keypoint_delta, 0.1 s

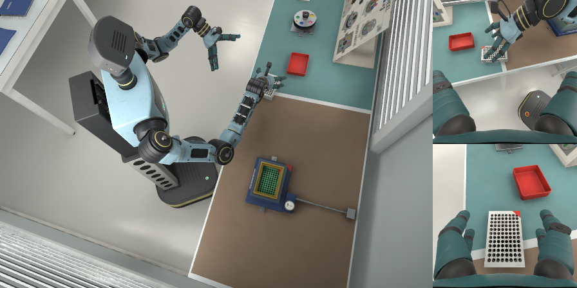R 118 1143 771, 34 67 66, 89 0 -46, 112, tips 19 -65 131, 19 65 131, -19 65 131, -19 -64 131. L -73 1018 820, 62 68 -39, -52 -1 -85, 112, tips 19 95 113, 19 -95 113, -19 -92 115, -19 93 114. Base. Camera 1218, -11 93 36, 99 12 0

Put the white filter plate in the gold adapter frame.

R500502501501501500501500500t500500500m500500500r500500500 L500500500t500500500i500500500m500499498r500501499 B500500500
